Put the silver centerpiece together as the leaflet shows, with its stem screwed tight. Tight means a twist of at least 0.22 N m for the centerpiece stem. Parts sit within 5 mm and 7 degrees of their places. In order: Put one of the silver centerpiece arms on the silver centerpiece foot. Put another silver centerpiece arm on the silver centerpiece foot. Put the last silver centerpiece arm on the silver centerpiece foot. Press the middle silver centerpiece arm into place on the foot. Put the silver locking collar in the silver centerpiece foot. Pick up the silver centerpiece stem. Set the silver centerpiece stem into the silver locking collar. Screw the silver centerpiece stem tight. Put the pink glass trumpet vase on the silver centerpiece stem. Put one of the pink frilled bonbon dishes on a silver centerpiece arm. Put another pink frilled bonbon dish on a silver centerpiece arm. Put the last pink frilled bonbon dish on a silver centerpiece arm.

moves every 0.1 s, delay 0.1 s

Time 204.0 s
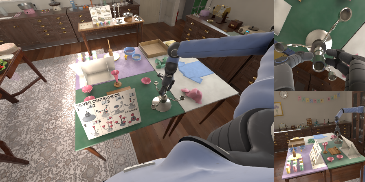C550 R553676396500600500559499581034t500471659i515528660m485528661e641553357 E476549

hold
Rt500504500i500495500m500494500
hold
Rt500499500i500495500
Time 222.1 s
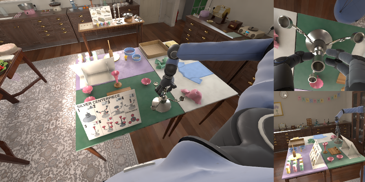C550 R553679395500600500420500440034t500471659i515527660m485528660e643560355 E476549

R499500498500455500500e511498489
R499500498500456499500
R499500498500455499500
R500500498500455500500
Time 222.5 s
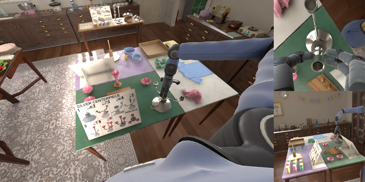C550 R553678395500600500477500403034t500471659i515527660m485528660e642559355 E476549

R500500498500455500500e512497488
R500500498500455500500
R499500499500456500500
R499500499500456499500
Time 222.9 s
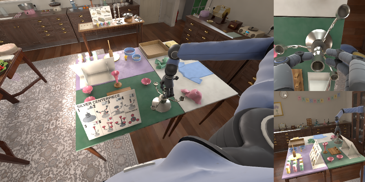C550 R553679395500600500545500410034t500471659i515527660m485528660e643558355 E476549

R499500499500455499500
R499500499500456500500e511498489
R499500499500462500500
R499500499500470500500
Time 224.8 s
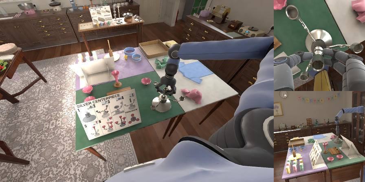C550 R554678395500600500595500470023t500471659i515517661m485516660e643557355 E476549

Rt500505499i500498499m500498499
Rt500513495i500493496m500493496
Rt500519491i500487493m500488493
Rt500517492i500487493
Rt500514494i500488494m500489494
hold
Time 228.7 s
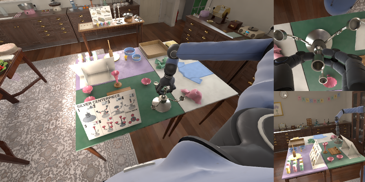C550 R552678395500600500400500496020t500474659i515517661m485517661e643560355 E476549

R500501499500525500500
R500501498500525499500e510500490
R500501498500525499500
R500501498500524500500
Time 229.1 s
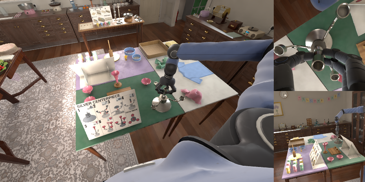C550 R552679396500600500406500533020t500474659i515517661m485517661e642561355 E476549

R500501498500519500500
R500501498500513500500
R500501498500510500500
R500499498500497500500
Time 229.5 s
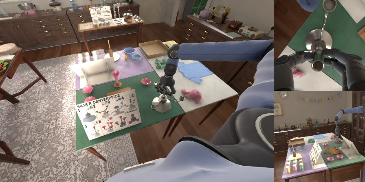C550 R552679396499600500417500555020t500474659i515517661m485517661e643562355 E476549

hold
hold
hold
hold
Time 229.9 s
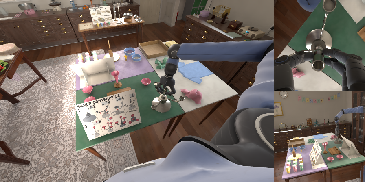C550 R553679396499600500415500552020t500474659i515517661m485517661e643562355 E476549

R500500498500501499500
R500500498500503499500
R500500499500503500500
R500500499500503500500
R500500499500503500500i500483489m500483488
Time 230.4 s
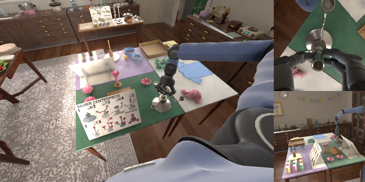C550 R553679396500600500417500556020t500474659i515517661m485517661e643562355 E476549

hold
hold
R500499499500500500500
hold
hold
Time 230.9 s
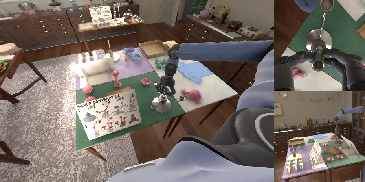C550 R553679396499600500418500557021t500474659i515518661m485517661e643562355 E476549

hold
Rt500511495i500489494m500489493
Rt500502499i500498499m500498499
Rt500499500i500501500m500501500
R500499499500501499500t500497500i500503500m500503500
R499499499t500496500i500504500m500504500
Rt500494500i500509500m500509500
Rt500491501i500514499m500514499
Rt500495501i500511499
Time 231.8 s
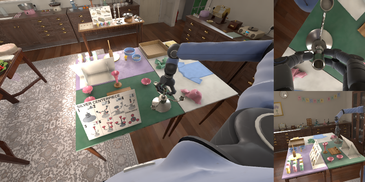C550 R553678396500600500418500557032t500469659i515524662m485523661e643562355 E476549

Rt500498500m500507499
hold
hold
hold
R499492498t500496504i500508508m500508508
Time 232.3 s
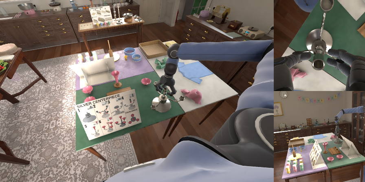C550 R553678396500600500418500557044t500465659i515533661m485532660e642562355 E476549

R498481498t500493508i500507508m500507508
R498466498i500506507m500507507
R495455501500501501500
R482458511498504506500t500498502
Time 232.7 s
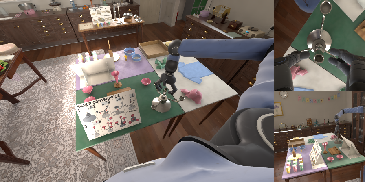C550 R553667396500600500418499558058t500459666i515540669m485540668e644558353 E476549

R467466524496508511500
R457479533495510514500t500500499e499496501
R453490536494512516500t500501499
R452499537494512517500t500501500
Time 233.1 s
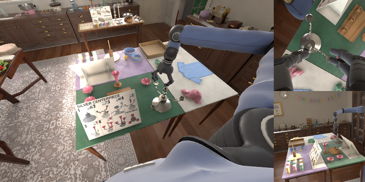C550 R538655407483598496427490568060t500458667i515540669m485541669e639556359 E476549

R453506537493512517500t500500501
R453511537493512517500
R453515537492511517500e488517508
R454518536492511517500
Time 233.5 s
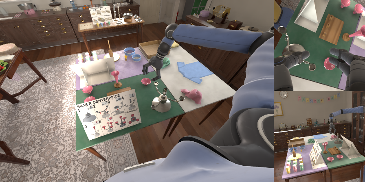C550 R516657424459590489444484581059t500458668i515540669m485541669e630562366 E476549

R454520536492511516500
R454524535491510516500
R455527535490510516500
R457531534490510515500
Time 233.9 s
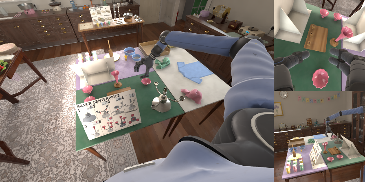C550 R496666440438576484460486591059t500458668i515540669m485541669e616574374 E476549

R459534532491509514500e465538511
R460537529491508513500e459539511
R461538526491507512500e454541509
R461538519493506510500e455540507
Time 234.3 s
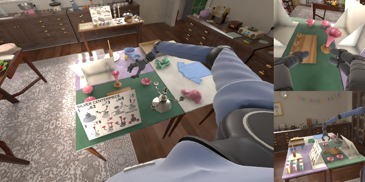C550 R478680454422560480472495596059t500458668i515540669m485541669e596590380 E476549

R463534513495505508500
R472525505497503505500
R482515499
R491507497
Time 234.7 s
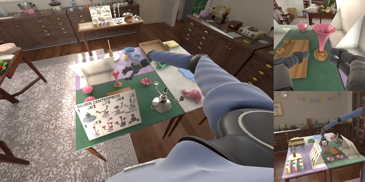C550 R464692460416550480477500597059t500458668i515540669m485541669e582600382 E476549

hold
R499500498500501500500
R499501498
hold
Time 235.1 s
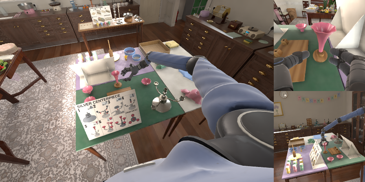C550 R462693460416550481478500597059t500458668i515540669m485541669e581601382 E476549

hold
hold
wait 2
R500500498
hold
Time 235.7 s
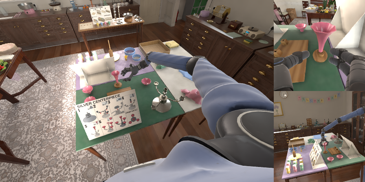C550 R463693460416550481478500597059t500458668i515540669m485541669e581601382 E476549

R500500497
hold
R500500498
hold
R496502498t500504494i500495492m500495492
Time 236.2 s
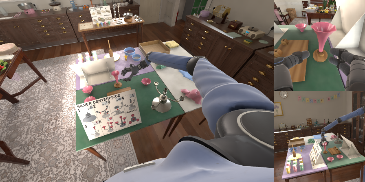C550 R463693459416550481478500597059t500458668i515540669m485541669e582601381 E476549

R490505498t500505492
R482508498i500496492m500495492
R476512498501501500500i500496497m500495497
R473514496i500495499m500495499
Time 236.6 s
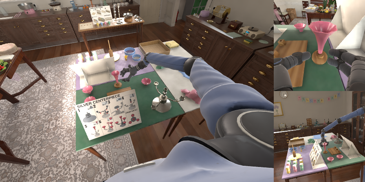C550 R456696460416550481478500598048t500463660i515534660m485534660e576603382 E476549

R475514495t500501499m500495500
R479511495t500502499i500495500m500495500
R484509495t500503499i500495500m500495500
R489506496t500504500i500495500m500495500
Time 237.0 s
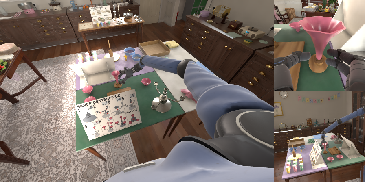C550 R447702458415550481478500598041t500465659i515529660m485528660e568607382 E476549

R495503497i500495500m500495500
Rt500506500i500495500m500495500
Rt500505500i500495500m500495500
Rt500505500i500495500m500495500
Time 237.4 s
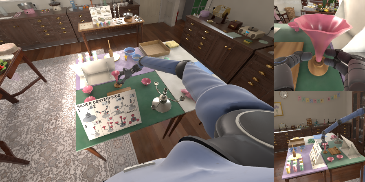C550 R446703458415550482478499598029t500471659i515523660m485523660e567608382 E476549

Rt500504500i500495500m500495500
Rt500504500i500495500m500495500
Rt500505500i500495500m500495500
Rt500505500i500495500m500495500
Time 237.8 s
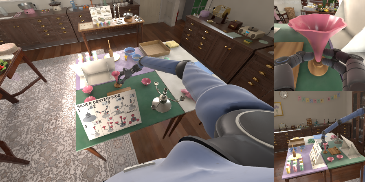C550 R446703458415550482478499598020t500475659i515518660m485517660e567608382 E476549

Rt500500499i500500499m500495500
Rt500499499i500500499m500495500
Rt500502499i500498499m500500499
Rt500510496i500493497m500495497
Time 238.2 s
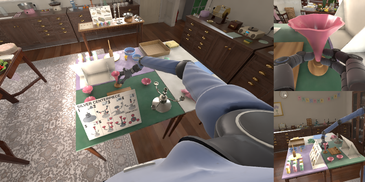C550 R446703458415550482478499598018t500475659i515517660m485513661e567608382 E476549

Rt500516493i500488495m500491494
Rt500519490i500484492m500486492
Ri500485492
Rt500519489i500485493m500485492
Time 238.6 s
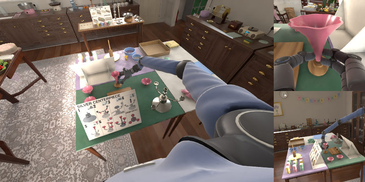C550 R446703458415550482478499598014t500478659i515515660m485513660e567608382 E476549

Rt500517490i500487494m500487493
hold
Rt500519488i500486492m500486492
R500496498t500520488i500485492m500485492
R500489497
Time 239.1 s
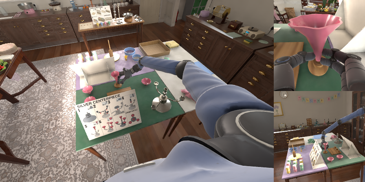C550 R446702458415550482478499598014t500478660i515515660m485513660e568608382 E476549

R501479497t500519489i500486493m500486493
R503467496500501500500t500516490i500489494m500489494e521485503
R510460492500501499500
R523461485500503499500t500518489i500487493m500487493
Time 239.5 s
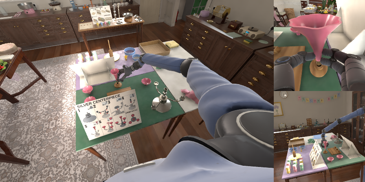C550 R448689456416551483480499598014t500478660i515515660m485513660e578602382 E476549

R534468477500505499500t500519488i500486493m500486492
R542472472500505499500t500520487i500485492m500485492
R546475470499506500500e569491471
R548478469499506500500e568489467
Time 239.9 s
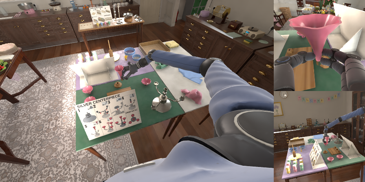C550 R465676446415552491489500599014t500478660i515515660m485513660e607598372 E476549

R550480467500506500500e567485464
R551480466500507500500
R551480467500507500500
R550480467500507500500
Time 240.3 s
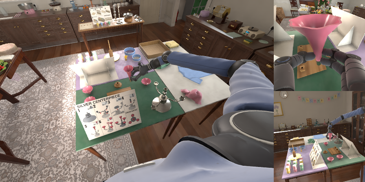C550 R488666432415553501501499600014t500478660i515515660m485513660e635590356 E476549

R551480467499507500500
R550480467499506501500
R550480467500506501500
R550480467500507501500
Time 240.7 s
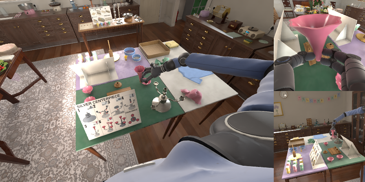C550 R511657418416554511512499599014t500478660i515515660m485513660e656575336 E476549

R549480468500507502500
R549481468500506502500
R547484469500506502500
R543488471500506502500e520451457
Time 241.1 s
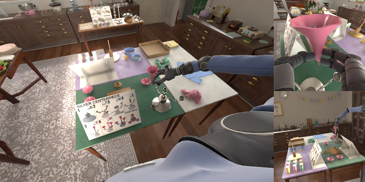C550 R533649405417552521524499597014t500478660i515515660m485513660e670551316 E476549

R536494476500505502500e513461466
R524502484500503502500e508477478
R512507491e503490491
R503505497499501501500
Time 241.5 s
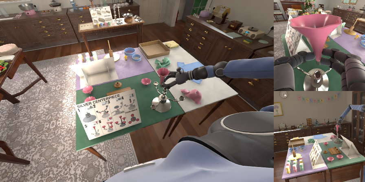C549 R545648397417550525529499596014t500478660i515515660m485513660e674540306 E476549

hold
R498501500500500500500
hold
R498500500
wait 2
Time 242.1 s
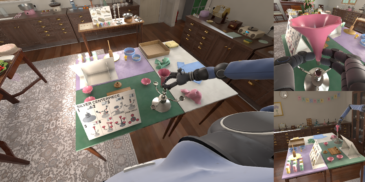C550 R545648397417550525529500596014t500478660i515515660m485513660e674540306 E476549

hold
hold
R497501500
R496501501
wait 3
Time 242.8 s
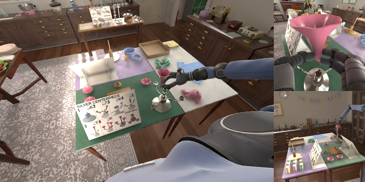C550 R545648398417550525529500596014t500478660i515515660m485513660e674540307 E476549

R500500499
R502501499499500500500
R503502499
R503501499499500501500
R504501499499500501500
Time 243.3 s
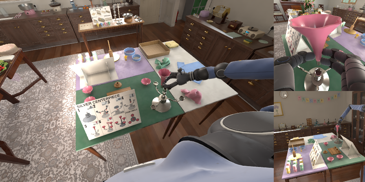C550 R546649398417550525529501596014t500478660i515515660m485513660e674539306 E476549

R504502499499500500500
R504501499499500500500
R504501499498500501500
R504502499
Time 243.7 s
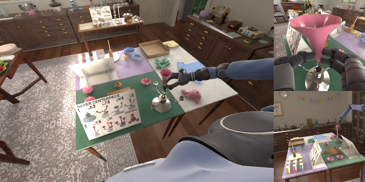C550 R549649397417550524529503596014t500478660i515515660m485513660e674538305 E476549

R503502499499500501500
R503501499
R504502499499500500500
R503503499498500500500
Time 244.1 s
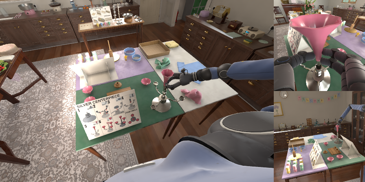C550 R551649397416549523529504596014t500478660i515515660m485513660e674537304 E476549

R502503499
R501504499
R499505500
R498505500
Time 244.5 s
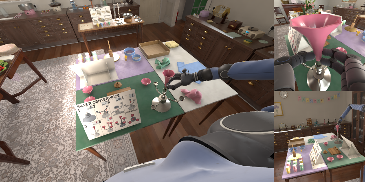C550 R553651397416549522529506596014t500478660i515515660m485513660e674538305 E476549

R498505500
R498506500
R498506500
R498506500
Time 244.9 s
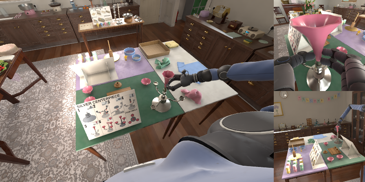C550 R553653397416550522529506596014t500478660i515515660m485513660e674539306 E476549

R498506501
R498506501
R498506500
R498506500
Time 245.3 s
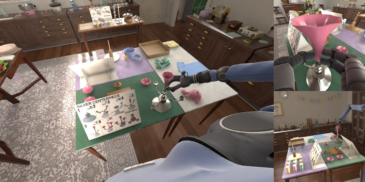C550 R553656397416550522529506596014t500478660i515515660m485513660e674540307 E476549

R498506500
R498506500
R498506500
R499500499t500521486i500486493m500486493
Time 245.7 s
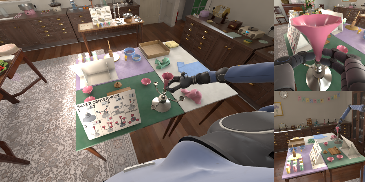C549 R553657397416549522529506596014t500478660i515515660m485513660e673541307 E476549

R498499499
hold
hold
R498500500
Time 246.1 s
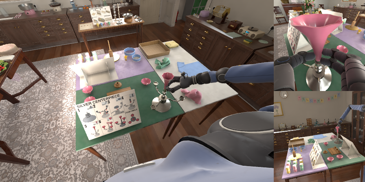C550 R553657396416550522529506596013t500478660i515515660m485513660e674540307 E476549

hold
Rt500512493i500492496m500492496
R497500501t500501500i500499500m500499500
Rt500499500i500501500m500501500
R498500500t500497500i500503500m500503500
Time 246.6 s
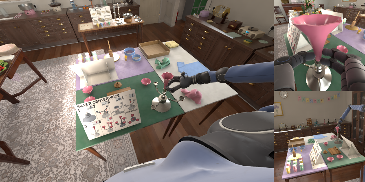C550 R553657397416550522529506596015t500477660i515516661m485513660e673541307 E476549

Rt500496500i500504500m500505500
Rt500493499i500508499m500510500
Rt500488499i500515499m500517500
Rt500491500i500513500
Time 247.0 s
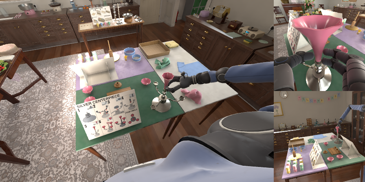C550 R553657397416549522529506596030t500470660i515523660m485522660e674541307 E476549

Rt500495500
hold
Rt500501499
hold
